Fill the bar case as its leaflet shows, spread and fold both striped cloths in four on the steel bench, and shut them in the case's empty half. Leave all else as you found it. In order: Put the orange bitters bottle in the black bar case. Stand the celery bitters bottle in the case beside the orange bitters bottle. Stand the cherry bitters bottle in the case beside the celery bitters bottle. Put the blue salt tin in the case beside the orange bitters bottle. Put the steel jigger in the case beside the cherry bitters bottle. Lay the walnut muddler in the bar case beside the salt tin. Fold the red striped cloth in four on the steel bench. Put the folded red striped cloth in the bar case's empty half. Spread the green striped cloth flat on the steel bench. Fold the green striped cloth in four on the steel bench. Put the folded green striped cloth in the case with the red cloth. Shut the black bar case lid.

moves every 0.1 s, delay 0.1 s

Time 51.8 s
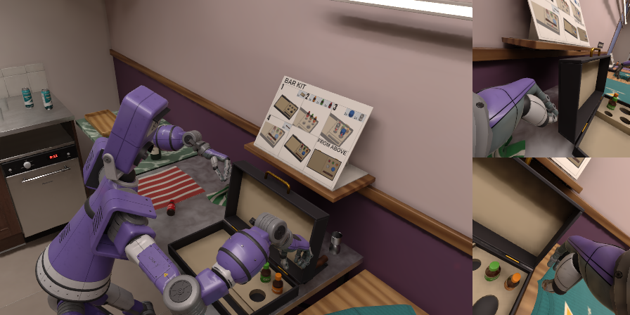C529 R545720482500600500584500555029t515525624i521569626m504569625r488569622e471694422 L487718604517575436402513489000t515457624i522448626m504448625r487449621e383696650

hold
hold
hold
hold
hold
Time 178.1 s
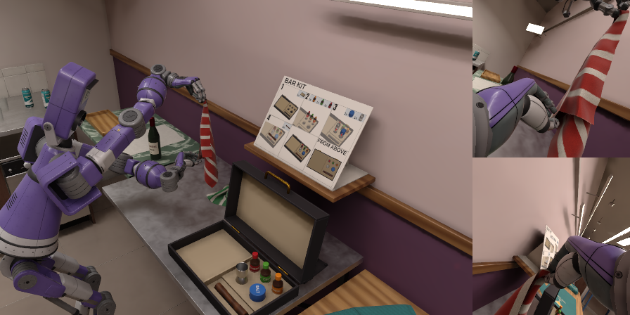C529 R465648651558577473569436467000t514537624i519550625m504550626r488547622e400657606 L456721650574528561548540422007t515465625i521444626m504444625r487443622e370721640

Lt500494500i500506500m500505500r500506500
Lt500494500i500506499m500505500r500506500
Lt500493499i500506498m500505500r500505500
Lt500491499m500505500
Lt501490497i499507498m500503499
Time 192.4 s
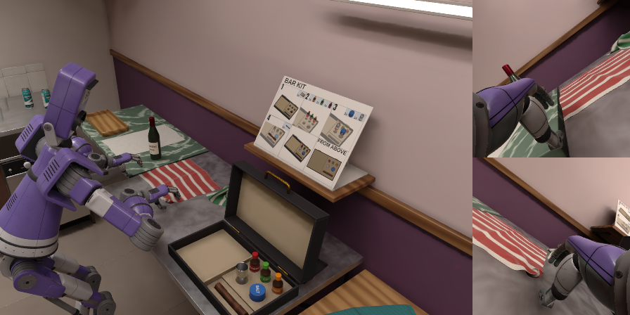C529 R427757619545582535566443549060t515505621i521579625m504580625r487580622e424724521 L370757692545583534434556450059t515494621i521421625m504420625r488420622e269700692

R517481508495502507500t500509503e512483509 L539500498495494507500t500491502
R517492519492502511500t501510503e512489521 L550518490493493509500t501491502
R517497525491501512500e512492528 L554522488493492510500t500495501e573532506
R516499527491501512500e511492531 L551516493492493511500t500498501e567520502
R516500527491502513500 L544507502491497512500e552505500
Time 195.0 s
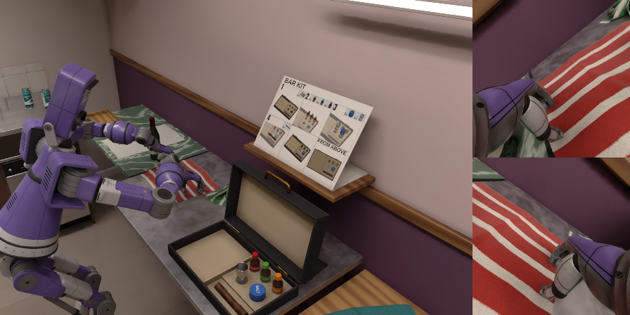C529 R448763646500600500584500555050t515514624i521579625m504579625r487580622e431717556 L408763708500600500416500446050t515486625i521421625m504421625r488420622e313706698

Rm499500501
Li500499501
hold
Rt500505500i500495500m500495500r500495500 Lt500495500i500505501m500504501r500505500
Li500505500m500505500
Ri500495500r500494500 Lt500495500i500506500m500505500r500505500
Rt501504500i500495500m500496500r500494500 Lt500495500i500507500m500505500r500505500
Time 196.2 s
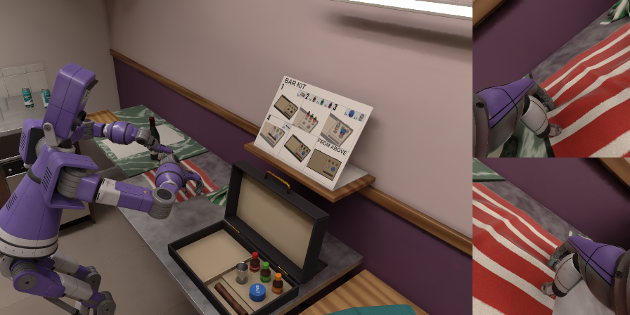C529 R448763646500600500584500555033t515521624i521569625m504569625r487566622e431717556 L408763708500600500416500446029t515477625i521434626m504432625r488432622e313706698

Rt500505500i500495500m500496500r500494500 Lt500494500i500506500m500505500r500505500
Rt500505500i500495500m500495500r500494500 Lt500496500m500504500r500505500
Rt501505500i500495500m500495500r500494500 Lt500496500i500504500m500504500r500505500
Rt501506500i500495500m500496500r500494499 Lt500495500i500505500m500504500r500505500
R500505500500500500500t501506500i500495500m500496500r500494499 Li500505500m500504500r500505500
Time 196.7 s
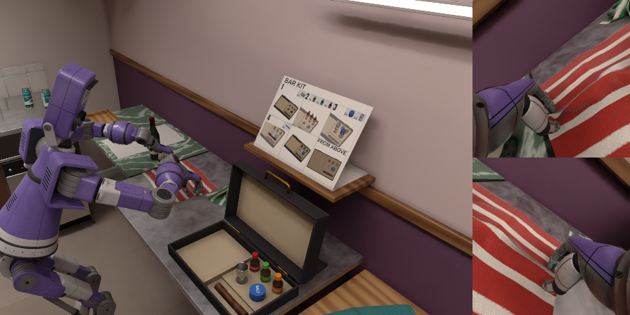C529 R448763646500600500584500555021t515526625i521561625m504562625r487557622e431717556 L408763708500600500416500446015t515471624i521442625m504439625r488439622e313706698

Rt500506500i500495500m500496500r500494500 Lt500495500i500505500m500504500r500505500
Rt500506500i500495500m500496500r500495500 Lt500493500i500506500m500504501r500505500
Rt500506500i500495500m500496500r500495500 Li500501499m500505500r500505500
Rt500506500i500495500m500496500r500496500 Lt501497499i500500499m500505500r500506500
Rt501507500i500494500m500496501 Lm500506500r500506500
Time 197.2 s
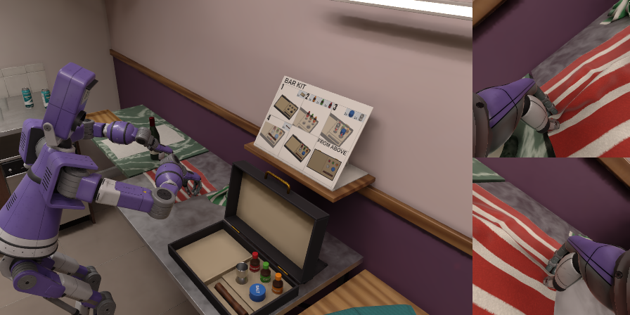C529 R448763646500600501584500555007t514533625i521555626m504556625r487549622e431717556 L408763708500600500416500446009t514469626i521445626m504445626r488447622e313706698

Rt501507499i500494499m500495500 Lm500506500r500505500
R501501499t501507499i500494498m500495500 L500501500m500505500e500496501
R501495499t500503499m500495499 L500495500t501492498i500502499m500500499
R500487500t500507498m500499499 L500487500t501484496i499507498m501501498
R499478500t501515495i499491497m500498498 L500478500t502478493i499511496m501503497
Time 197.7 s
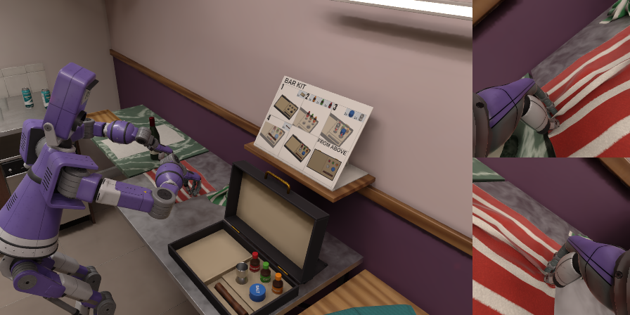C529 R448762646499600500584500555000t515537625i521551625m504549625r487547622e431716556 L408762708499600500416499446001t516465624i521446625m504451625r488453622e313704698

R500477499t502522491i498487495m500496497 L499477499t502480493m501505498
R500482499499501501500t503524490i498486494 L499482500i499511495
R500489500t503523491 L500489500t502481492m500507497
Ri500486494 Lt502480492
R500499500m501495498 Li500511496
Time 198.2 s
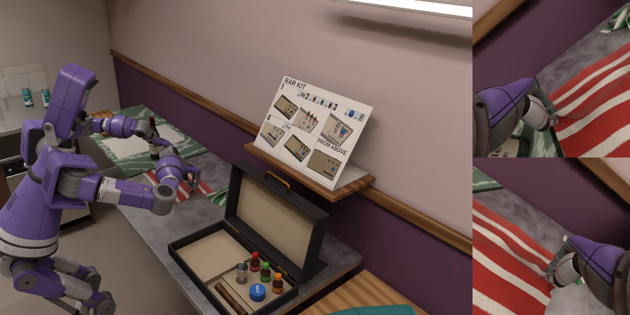C529 R448753646499600500584501554000t514539624i519551626m503550624r487547622e432712557 L408753708499600500416499446000t515462624i520448625m504450625r488453622e312701699

R500500500
hold
Lm501508497
Lt502479492i499511495
hold
R501497500501499499500 L501497500
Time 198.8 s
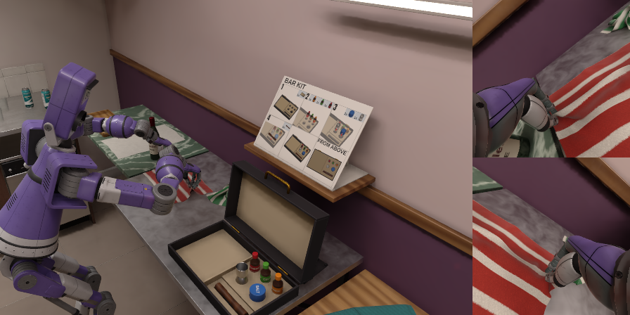C529 R448753646499600499584501554000t514540624i519551626m504550625r487547622e432712557 L408753708499600500416499446000t515463624i521448625m505450626r488453622e312701699

R503488502502499497500 L502488501501499498500
R506475503503499495500e504488499 L504476502503498495500
R510461506505498492500e505482498 L506464504506498492500
R514455508507497490500e505482498 L509457505507497490500
R522456513508497489500e504484501 L516456508507497489500
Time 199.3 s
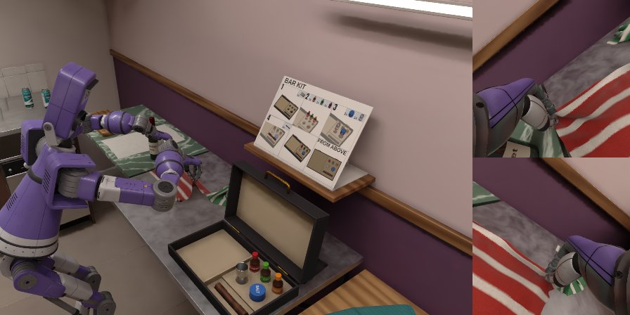C529 R452738649510599507582488557000t514539624i519551626m504550625r487547622e434706556 L411739709510599507418512444000t515463624i521448625m505450626r488453622e311697700

R527463515507497489500e503487504 L520461510507497490500
R525471515506497491500e502490505 L520470510506498491500
R518483511504498494500e501494504 L514481508504498494500
R509491506 L507491504502499497500
hold
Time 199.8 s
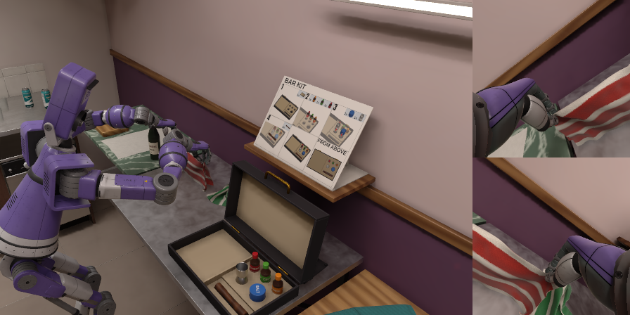C529 R463725655522596516577473558000t514539624i519551626m504550625r487547622e435701559 L419725714522596516423527442000t515463624i521448625m505450626r488453622e315694700

R500500500501500499500 L500500500
hold
hold
hold
hold
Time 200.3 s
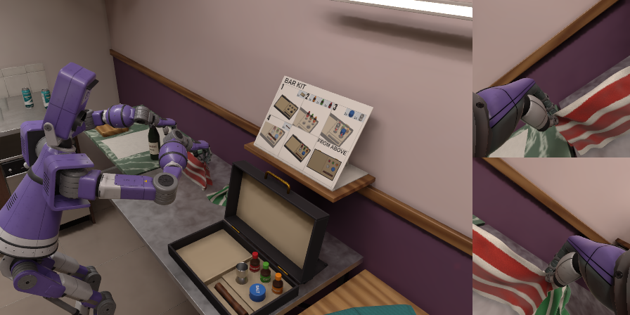C529 R463725655523596517576471558000t514539624i519551626m504550625r487547622e435702558 L419725714522596516423527442000t515463624i521448625m505450626r488453622e315694700

hold
hold
hold
hold
hold
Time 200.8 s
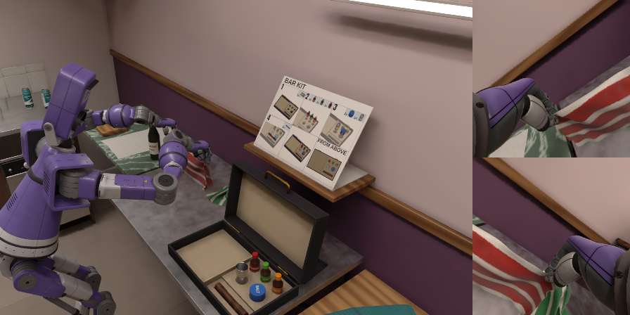C529 R463725655523596517577471558000t514539624i519551626m504550625r487547622e435702558 L419725714522596516423527442000t515463624i521448625m505450626r488453622e315694700

hold
hold
hold
hold
hold
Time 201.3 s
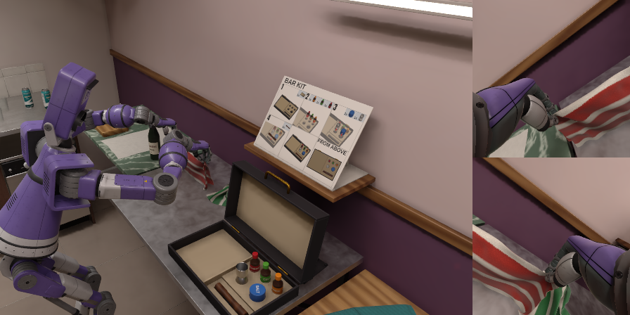C529 R463725655523596517577471558000t514539624i519551626m504550625r487547622e435702558 L419725714522596516423527442000t515463624i521448625m505450626r488453622e315694700

hold
hold
hold
hold
hold
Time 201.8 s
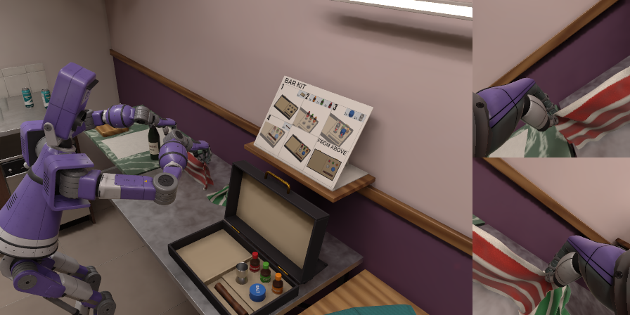C529 R463725655523596517577471558000t514539624i519551626m504550625r487547622e435702558 L419725714522596516423527442000t515463624i521448625m505450626r488453622e315694700

hold
hold
hold
hold
hold
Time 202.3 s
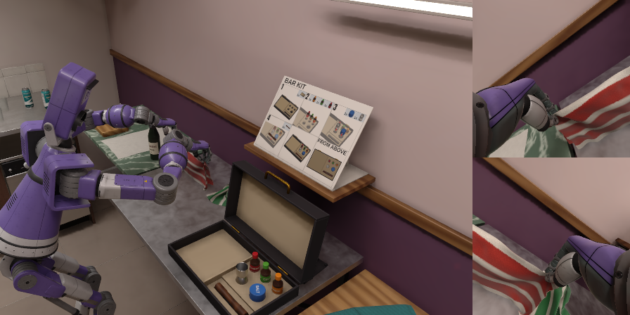C529 R463725655523596517577471558000t514539624i519551626m504550625r487547622e435702558 L419725714522596516423527442000t515463624i521448625m505450626r488453622e315694700

hold
hold
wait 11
R498489498498501502500 L498489498499500501500
R495479496497501504500 L496479496498500502500
R496482497498500503500 L496482497499500502500
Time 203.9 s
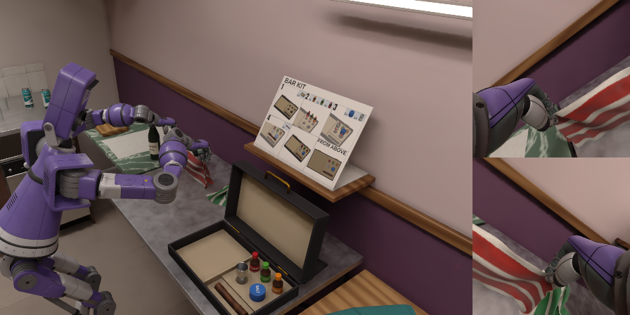C529 R462721654520597515578475558000t514539624i519551626m504550625r487547622e435699559 L419721713521597515423526442000t515463624i521448625m505450626r488453622e315693700

R498494499 L498493499
hold
R500500501
hold
hold
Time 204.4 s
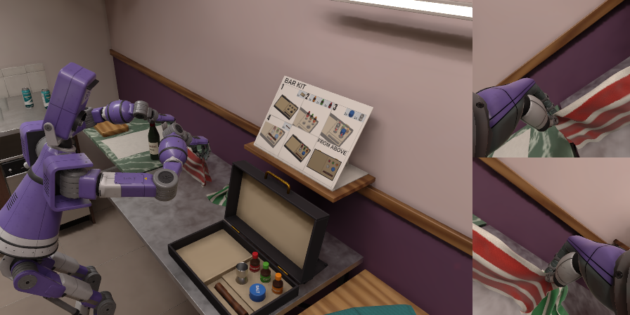C529 R462719654519597514578476558000t514539624i519551626m504550625r487547622e435698560 L418719713520597515422525442000t515463624i521448625m505450626r488453622e315692700

hold
hold
hold
hold
hold
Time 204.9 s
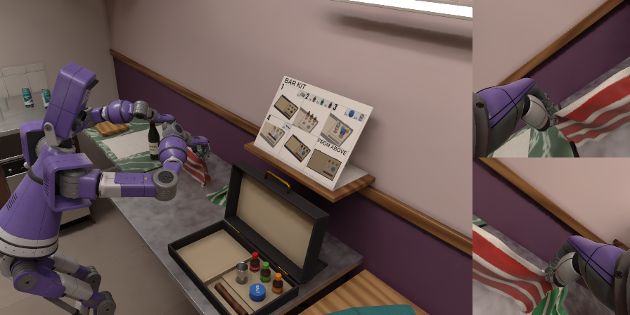C529 R462719654519597514578476558000t514539624i519551626m504550625r487547622e435698560 L418719713520597515422525442000t515463624i521448625m505450626r488453622e315692700

hold
hold
hold
hold
hold
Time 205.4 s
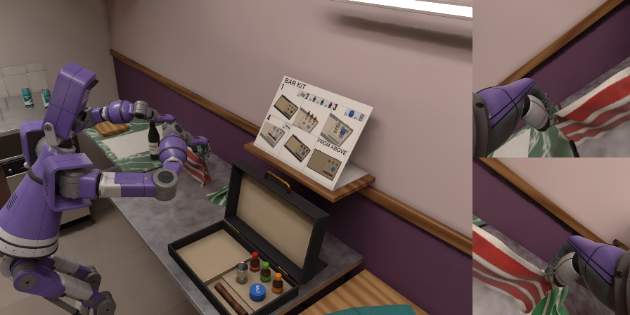C529 R462719654519597514578476558000t514539624i519551626m504550625r487547622e435698560 L418719713520597515422525442000t515463624i521448625m505450626r488453622e315692700

hold
hold
hold
hold
hold
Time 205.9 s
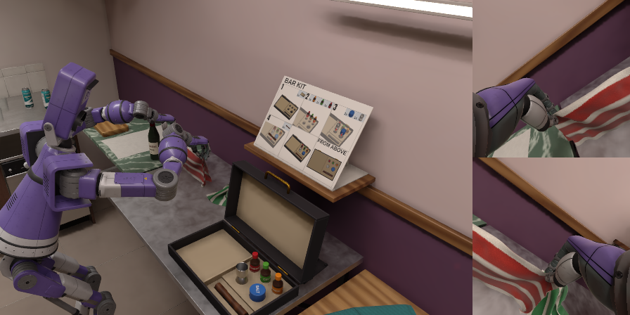C529 R462719654519597514578476558000t514539624i519551626m504550625r487547622e435698560 L418719713520597515422525442000t515463624i521448625m505450626r488453622e315692700

R499506499 L499506499
R497513498 L497513498e497503500
R492516494 L492517494e491503501
R486516489 L485516490
R481514485 L480515486
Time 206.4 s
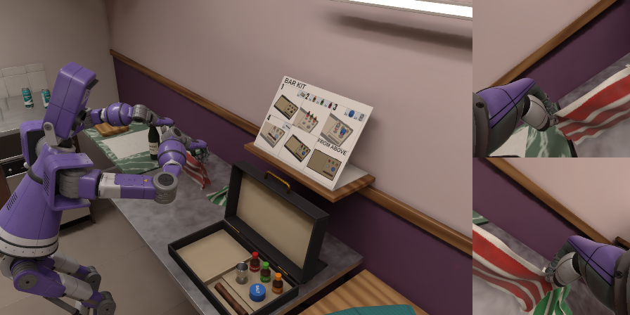C529 R459725651519597514578476558000t514539624i519551626m504550625r487547622e435702556 L415725711520597515422525442000t515463624i521448625m505450626r488453622e311693700

R480510485 L480511485
R484508488 L484507488
R488507491 L488506491
R493503495 L493503495
L498501498499500501500
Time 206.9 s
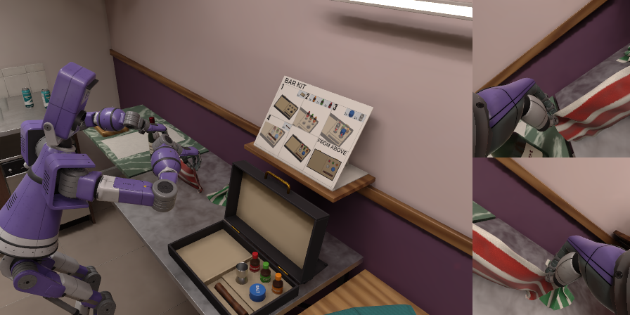C529 R451729646520597514578476558000t514539624i519551626m504550625r487547622e435705551 L407729705520597515422525442000t515463624i521448625m505450626r488453622e305695701

L500500500
hold
hold
R500500500
hold
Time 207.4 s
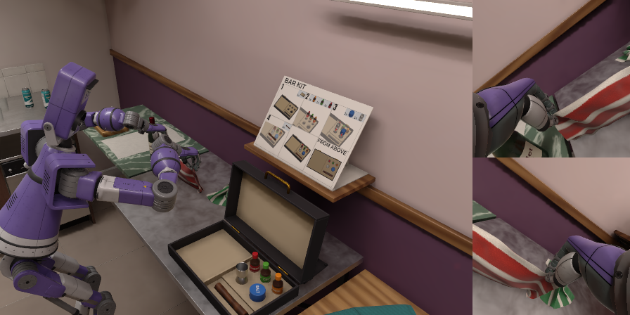C529 R451729646519597514578476558000t514539624i519551626m504550625r487547622e435705551 L407729705519597514422524442000t515463624i521448625m505450626r488453622e305695701

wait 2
R501505501 L501505501
R501510501501500500500e500502498 L501510501501500499500
R496515497502500499500 L495515496502500498500
R489515491503500496500 L487516491503500496500
R481518486504500495500 L481518486503500495500
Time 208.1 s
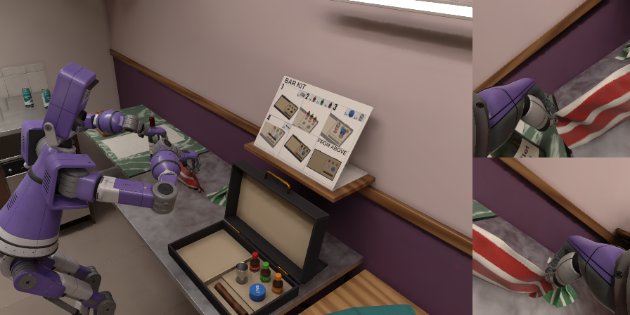C529 R449734645522596517577473557000t514539624i519551626m504550625r487547622e435708549 L405735703522596517423528442000t515463624i521448625m505450626r488453622e302698700

R478520484504500494500 L479520484504500494500
R478527483504500494500 L477526484505500494500e477511496
R479531484505500494500 L478530484505500493500e478512495
R479533485505500494500 L480533485504501493500e480514494
R480532487504500494500 L481532486504501494500e484514494
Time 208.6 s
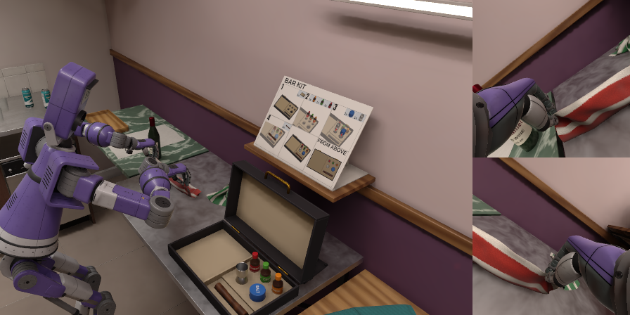C529 R439748637532592525574460555000t514539624i519551626m504550625r487547622e431718540 L395748695533591524427541445000t515463624i521448625m505450626r488453622e290704698

R482532487504500494500 L482531487504500495500
R485530488504500495500e490517489 L484529488504500495500
R488522491503500496500e492512493 L488522491503500496500
R492515494502500497500 L492515494502500497500
R496508497 L496508497
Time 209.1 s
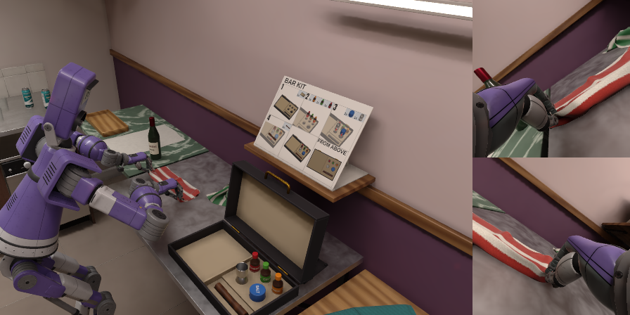C529 R431760632539587530570450552000t514539624i519551626m504550625r487547622e426726534 L388760690540587529430550448000t515463624i521448625m505450626r488453622e285711695

hold
hold
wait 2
R497500498500501499500 L498501499501500500500
R495501496 L495501497501500499500
R491502494501500498500 L491502494501500499500
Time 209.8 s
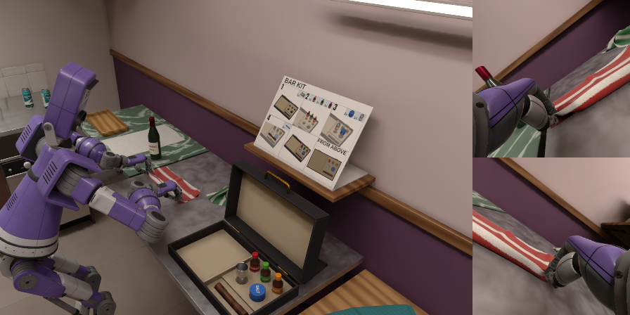C529 R431761631540586530570450551000t514539624i519551626m504550625r487547622e425727534 L387761690540586530431551449000t515463624i521448625m505450626r488453622e284711695

R489502493 L489502492501500498500
R490502493501500498500 L491502493
R494501495 L494502495501500499500
R497501497 L497501498
hold
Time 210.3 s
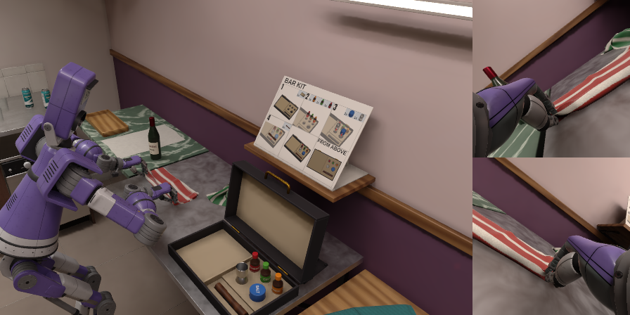C529 R426762628543585531568447550000t514539624i519551626m504550625r487547622e424729532 L383762687543585532432553450000t515463624i521448625m505450626r488453622e282712694

hold
hold
Rt503518493i501489496m501498499r500503501 Lt502481493i500509497m500505497r500498500
Rt502500498i502506500m500512501r499515502 Lt501492497i500500499m499497499r499492500
Rt501480500i502522501m500526501r498530501 Lt500505499i500489500m499488500r499483500
Rt501472500i500532500m500529501r499530499 Lt500510500i500486500m500488500r500486500
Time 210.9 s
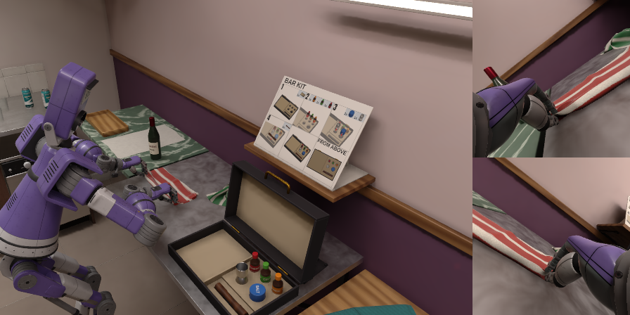C529 R426762628543585531568447550007t515537624i521557626m504561626r486561624e424729532 L383762687543585532432553450001t515462623i521445625m504446625r487445622e282712694

Rt500473501i500524500m500519500r501520498 Lt499513501i500486501m500486500r501492499
Rt500478500i500513498m500510499r502510498 Lt500508501i500493501m500492500r501494500
Rt500479500i500503499 Lt499507501i500499500m500496500
Rt500477500 Lt500507501
Rt499477500 Lt500508502
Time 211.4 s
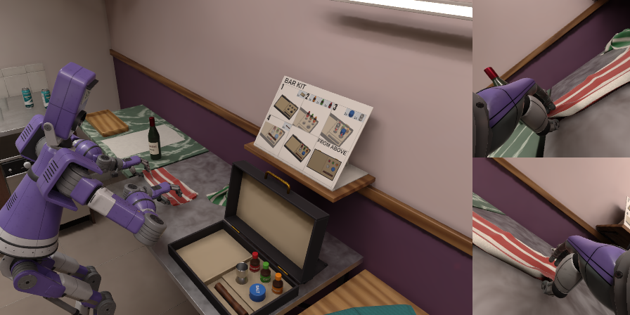C529 R427760628543584532568446550046t516521623i521582625m504582625r488583621e424729532 L383761687543585532432553450020t515469623i521434625m504433625r488434622e282712694

Rt499476500
R497502498t499476500 L499498499t499509502
R494496496t499476500 L497492497
R490489495499499500500t499478500e503496501 L499484497499500501500t499508501
R487481497499498500500e505493503 L504476498499499502500t500502500
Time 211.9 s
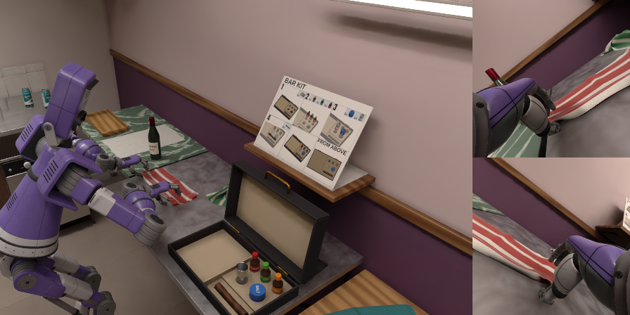C529 R425757627542585531568447551066t515501624i521582625m504582625r488583621e424728532 L382758686542585531432553449029t514477625i521434625m504433625r488433622e281710694

R489479501497493500500t500495500 L516481502498499505500t501497499
R493486506495487501500t500512501 L533495509496500508500t501495499
R497494510493484501500t500516501 L545505514494500511500e544503507
R499497513493483501500t500514501 L547506516493500512500e550499505
R499498515493482501500 L537501516493502513500
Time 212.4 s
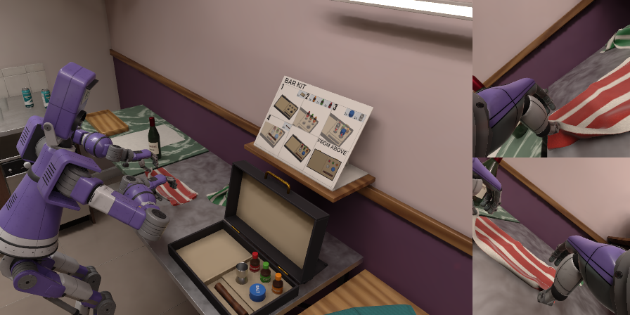C529 R421751630535588532556453569059t515508624i521582625m504582625r488583621e428720532 L398756690528593525425537445025t515473624i521434625m504433625r488433622e298710697

R498498516493481502500 L520492516493506512500
R498499516493481502500 L499483515494509510500
R498499516493482501500 L482476513495512509500
R498499517493482501500e509480508 L472471512495514508500
R498499517493482502500e509478511 L466467511494514508500
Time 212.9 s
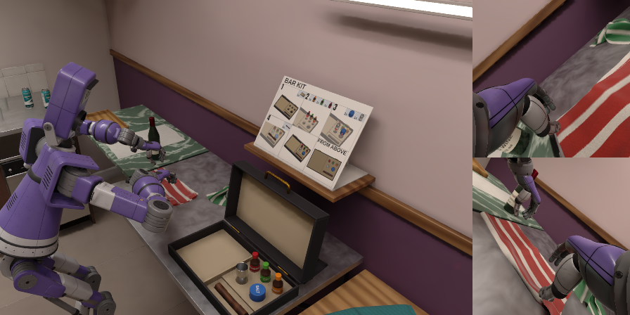C529 R419751639523593529530465589056t515511625i521582625m504582625r488583621e433711534 L396747697513598511411517457024t515473624i521434625m504433625r488433622e295699700

R499499517493482502500 L463467511494514508500
R499499517493482502500 L462466511495514508500
R498499517493482501500 L467470509495513508500
R498499517493482501500 L474477507496510506500
R499499516493483501500 L484487505497506504500
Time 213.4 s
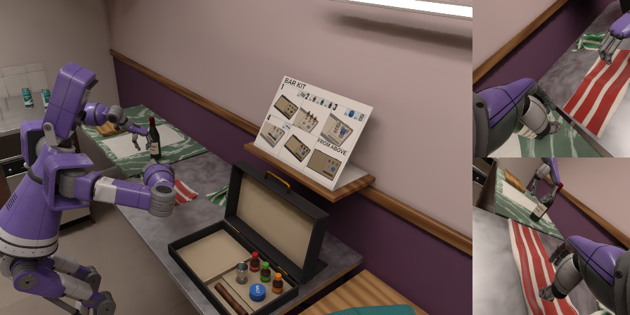C529 R418751647512597522499478597056t515511625i521582625m504582625r488583621e436700542 L379731701502600501403502478024t515473624i521434625m504433625r488433622e280689698

R499499516493483502500 L492495503
R498499517492482502500 L498499501
R498499518493482501500 L500500500500500501500
R498499517493482501500
R498500517493482501500
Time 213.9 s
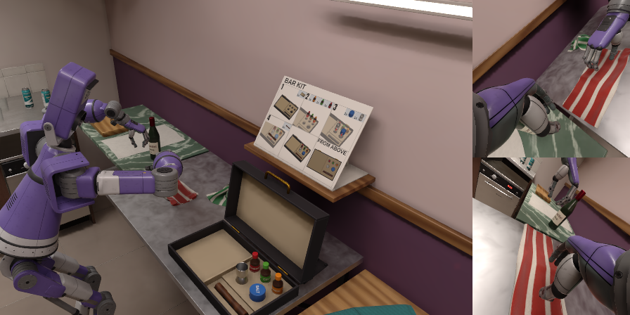C529 R417751656505599512469490595056t515511625i521582625m504582625r488583621e437690556 L377729702500600500402500480024t515473624i521434625m504433625r488433622e279688698

R498499517493482501500
R497500518493482501500
R497499515494484501500
R497500512495487501500
R498500507497492501500
